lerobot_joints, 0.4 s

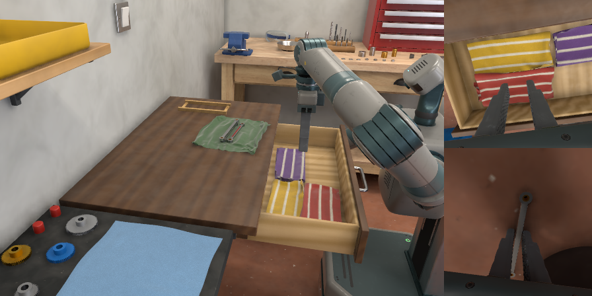R joints 48 29 -106 41 -117 33 -83, 618 -444 16, 21 -20 -96, 83 55 7, 14. L joints 141 44 -100 110 134 -104 67, 427 230 881, -3 2 -100, -1 -100 -2, 30. Torso joints 281. Base. Camera 460 1191 1333, 19 -88 -45, -98 -21 1
{"right_j1.pos": 47.7, "right_j2.pos": 29.2, "right_j3.pos": -105.9, "right_j4.pos": 40.8, "right_j5.pos": -117.4, "right_j6.pos": 32.8, "right_j7.pos": -83.0, "right_grip.pos": 11, "left_j1.pos": 140.9, "left_j2.pos": 44.0, "left_j3.pos": -100.2, "left_j4.pos": 109.6, "left_j5.pos": 134.1, "left_j6.pos": -103.6, "left_j7.pos": 66.7, "left_grip.pos": 24, "t1.pos": 281.3, "forward.pos": 0.0, "left.pos": 0.0, "turn_left.pos": 0.0}

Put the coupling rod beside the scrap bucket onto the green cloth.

{"right_j1.pos": 47.4, "right_j2.pos": 29.0, "right_j3.pos": -106.0, "right_j4.pos": 40.3, "right_j5.pos": -118.3, "right_j6.pos": 32.0, "right_j7.pos": -82.1, "right_grip.pos": 4, "left_j1.pos": 140.9, "left_j2.pos": 44.0, "left_j3.pos": -100.2, "left_j4.pos": 109.5, "left_j5.pos": 134.1, "left_j6.pos": -103.6, "left_j7.pos": 66.7, "left_grip.pos": 24, "t1.pos": 281.1, "forward.pos": 0.1, "left.pos": -0.1, "turn_left.pos": 0.0}
